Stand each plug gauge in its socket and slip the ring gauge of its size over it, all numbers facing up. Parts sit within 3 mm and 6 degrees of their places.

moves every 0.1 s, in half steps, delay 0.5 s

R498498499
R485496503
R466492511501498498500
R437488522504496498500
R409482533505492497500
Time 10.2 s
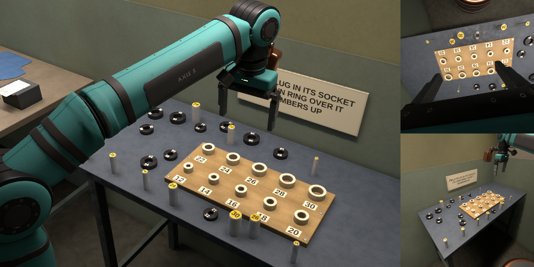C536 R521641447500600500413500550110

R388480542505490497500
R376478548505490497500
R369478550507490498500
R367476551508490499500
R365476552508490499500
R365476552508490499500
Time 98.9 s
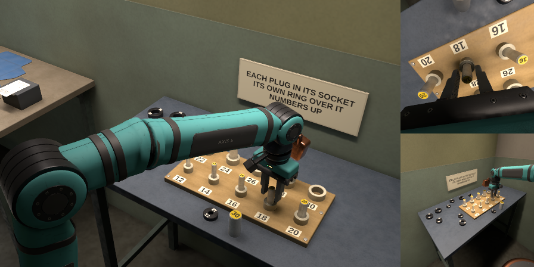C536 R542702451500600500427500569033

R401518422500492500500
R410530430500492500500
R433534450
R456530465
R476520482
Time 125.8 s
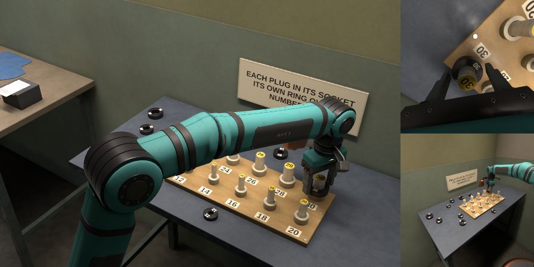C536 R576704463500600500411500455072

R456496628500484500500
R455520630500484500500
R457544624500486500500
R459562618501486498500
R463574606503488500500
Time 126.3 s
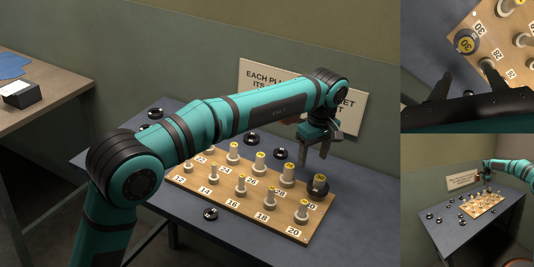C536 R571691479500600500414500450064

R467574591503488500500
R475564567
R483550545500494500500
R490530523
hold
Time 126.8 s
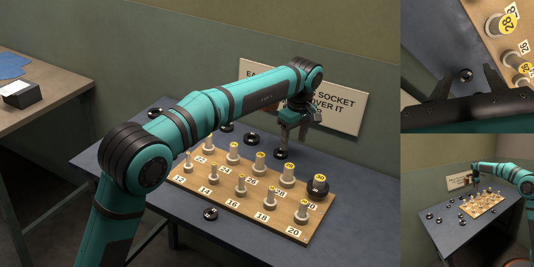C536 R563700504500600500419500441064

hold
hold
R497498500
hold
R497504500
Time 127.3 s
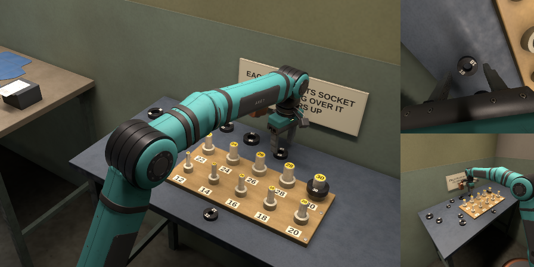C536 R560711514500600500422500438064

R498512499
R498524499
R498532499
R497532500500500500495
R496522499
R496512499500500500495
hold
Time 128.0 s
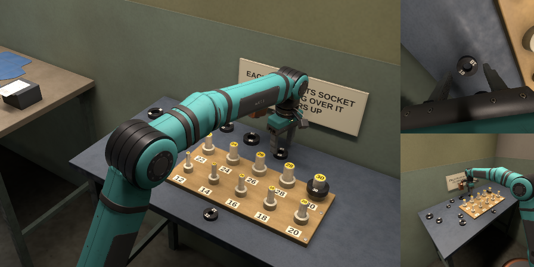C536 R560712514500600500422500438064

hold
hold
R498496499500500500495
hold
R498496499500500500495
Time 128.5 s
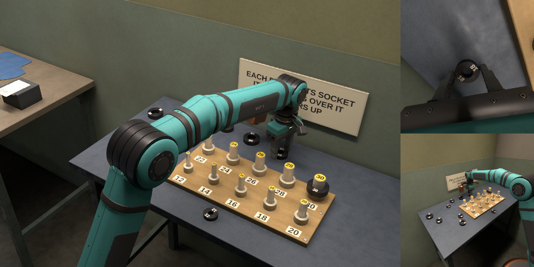C536 R559718514500600500422500438054

hold
R497498500501500498495
hold
hold
hold
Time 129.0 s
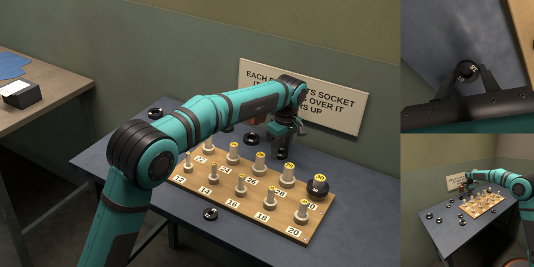C536 R559718514500600500422500438046

R498482496
R496466492500502500500
R493438477
R487420462500504500500
R481404440500506500500
R475398425500508500500
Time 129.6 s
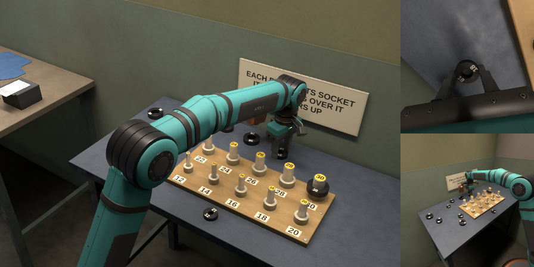C536 R559718514500600500422500438046

R472402409500508500500
R471414401500510500500
R468436391500510500500
R464454383500512500500
R462474374498512499500
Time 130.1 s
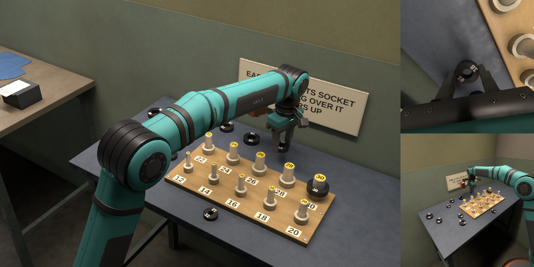C536 R557703506500600500420500440046

R461484368498514499500
R461492368500512500500
R461496371500512500500
R464504380499512502500
R469510397497510500500
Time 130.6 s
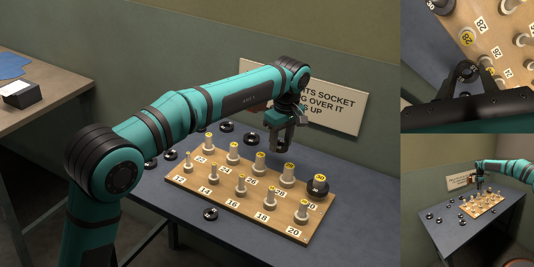C536 R551690483500600501416500446046

R477516426497508500500
R484518452
R491512475500502500500
hold
R495498496
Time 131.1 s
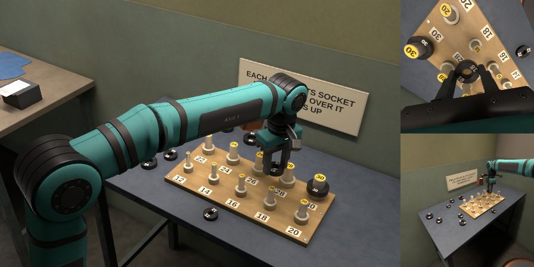C536 R544690458500600500411500454046

hold
hold
hold
R497502500
R498506499
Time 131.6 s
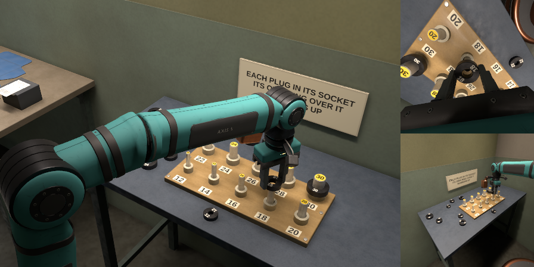C536 R542693452500600500410500455046

R498512499
R498514499
R497520500
R497528500
R497536500
R497544498
R498544499
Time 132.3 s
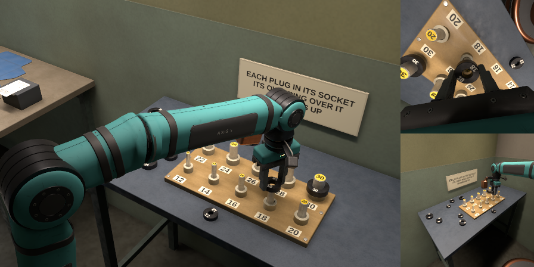C536 R542695451500600500410500455046

R498540499
R497532500
R497522500
hold
hold
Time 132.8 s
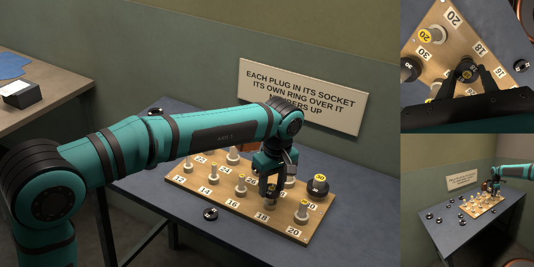C536 R542702452500600500410500455046

hold
R498502499500500500514
hold
hold
hold
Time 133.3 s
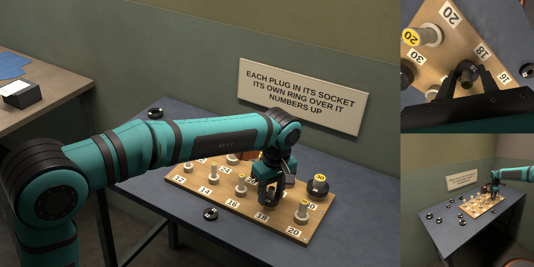C536 R542708452500600500411500455046

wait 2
R497482500
R496466502
R493442515498498499500
R488428531497494498500
R482424559495486496500
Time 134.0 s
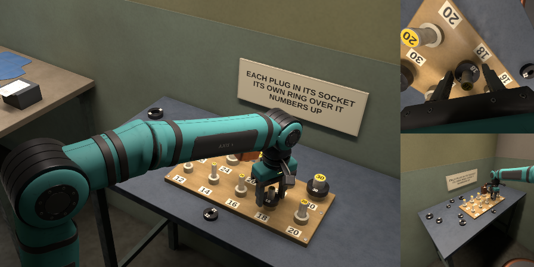C536 R542708452500600500410500455060

R476430583494480495500
R470446606492474494500
R469462621492472494508
R465478630491470493500
R464488634491468493500
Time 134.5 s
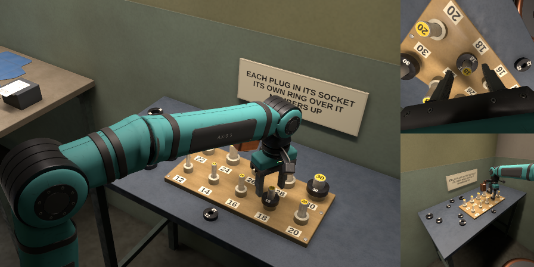C536 R541698456501600499412500453060

R462494636491468493500
R464496637492468491500
R464496637492468491500
R464498637493468492500
R465506635495468491500
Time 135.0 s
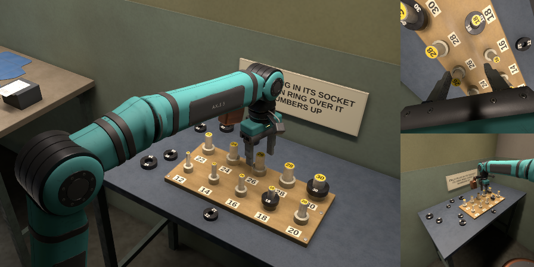C536 R535690480506600493423500436068

R466516634495470491500
R468532632495470491500
R467542629495470491500
R469552628496470489500
R469556623496472489500
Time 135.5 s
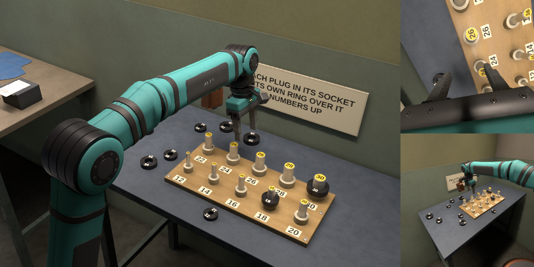C536 R528690506513598489438500422068

R471558615497474490500
R475556600497476490500
R482550575499482494500
R487538549499488494500
R493522525501494498500
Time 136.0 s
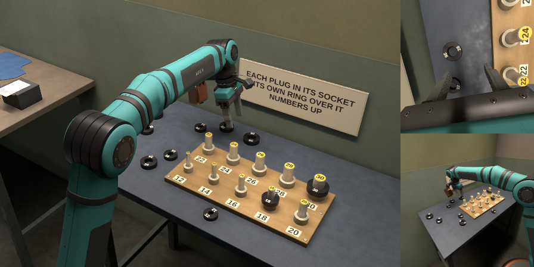C536 R522699536524596489458500409068

R497510510
hold
hold
hold
hold
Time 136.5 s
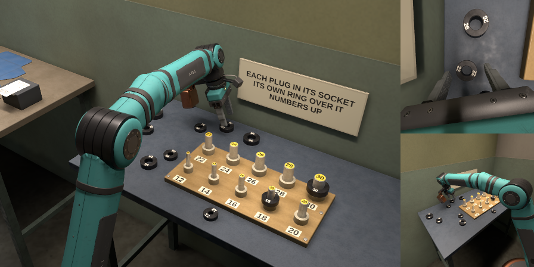C536 R518709552530595490469500405068

hold
R501498496
R502498494
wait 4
R498508499
R498518499
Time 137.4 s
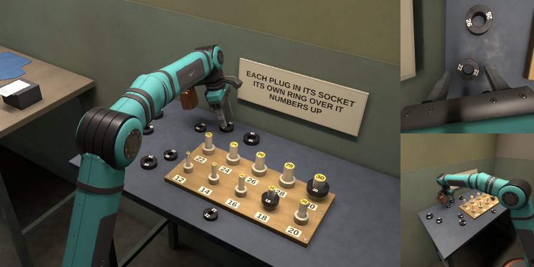C536 R518710552529595491470500405068

R498532499
R498536499500500500495
R498530499
R500518497500500500495
R501506498
hold
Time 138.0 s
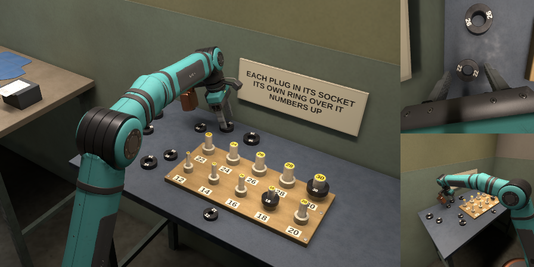C536 R518712552530595491470500405068

hold
R498498499500500500495
hold
R500498497500500500495
hold
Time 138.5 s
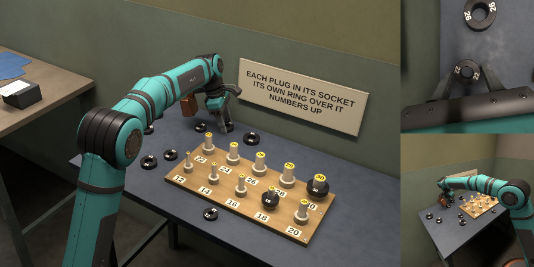C536 R518717552530595491470500405058

R500498497500500500495
hold
hold
hold
R498484496
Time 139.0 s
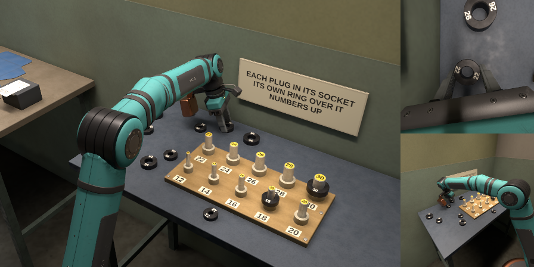C536 R518717552529595491470500405050

R497466490500498500500
R490442474500496500500
R483424456501492498500
R472414435500490500500
R467408419500486500500
R461410406500484500500
R459414400500482500500
R456430394500482500500
R455446391500482500500
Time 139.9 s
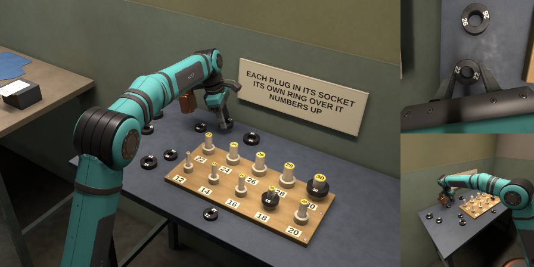C536 R516709548530595492472500404050

R457472396500484500500
R461492406500484500500
R470510431
R480516454499492502500
R490512477
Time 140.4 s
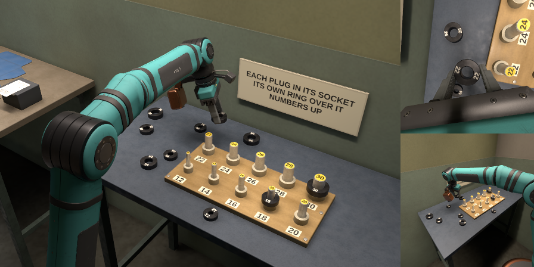C536 R508692528531595495484500401050

hold
R498498496
hold
hold
hold
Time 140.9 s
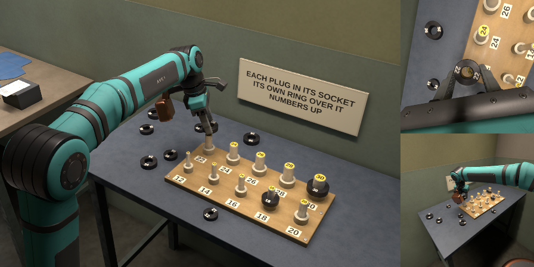C536 R502692513531595498493500400050

R498502499
R500506497501500498500
R500512497
R500514497
R498520499
R498528499
R498538499
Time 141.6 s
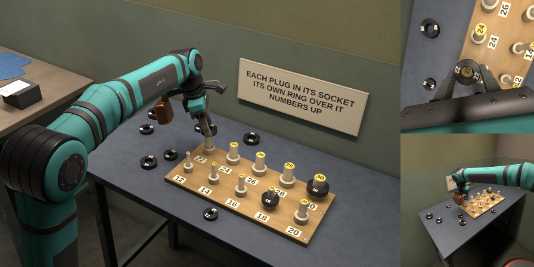C536 R501693512531595498494500400050

R500544497
R500546497
R500542497
R500532497
R500520497
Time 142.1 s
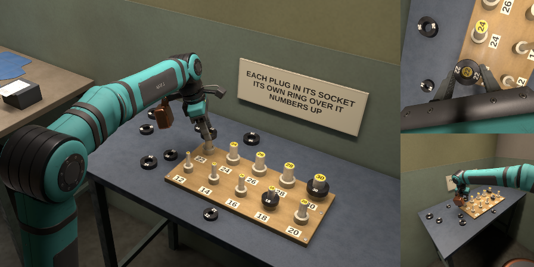C536 R501698512531595498494500400050

R498510499
hold
hold
R500504497500500500514
hold
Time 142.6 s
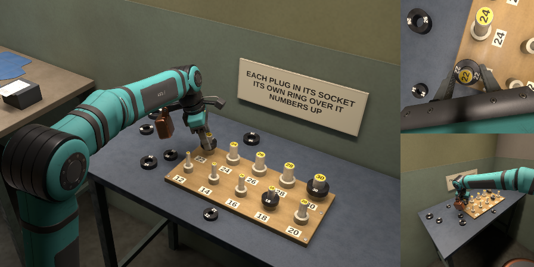C536 R501706512531595498494500400050

hold
hold
R498496499
hold
hold
hold
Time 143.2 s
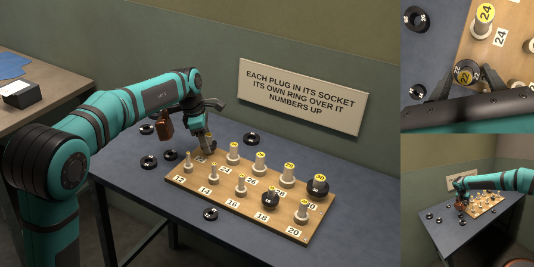C536 R501708512531595498494500400064

R500480497
R500462500
R498436506500500503500
R496422518501502506500
R491420541500506510500
R488432567500508516496
R482464595501510521500
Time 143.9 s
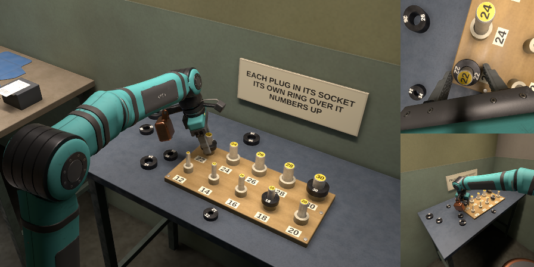C536 R501707512531595498494500400064

R481498612503512525500
R479536618505514526500
R479562618505514526500
R479578605506512525500
R483582590506510522500
